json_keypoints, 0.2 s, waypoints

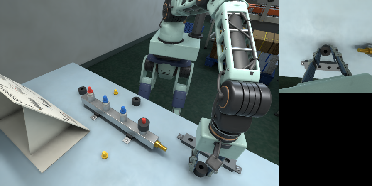R 657 223 27, 0 1 -100, 3 -100 -1, 38. Base. Camera 931 101 496, -74 -23 -63, -31 95 3
{"arm": {"points": [657.6, 222.1, 146.8, 656.1, 252.1, 27.0, 657.9, 193.8, 26.6]}, "base": [0.0, 0.0, 0.000]}

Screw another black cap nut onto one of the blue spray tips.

{"arm": {"points": [654.3, 210.8, 189.1, 653.8, 221.7, 69.1, 654.4, 201.7, 69.0]}, "base": [0.0, -0.1, -0.001]}
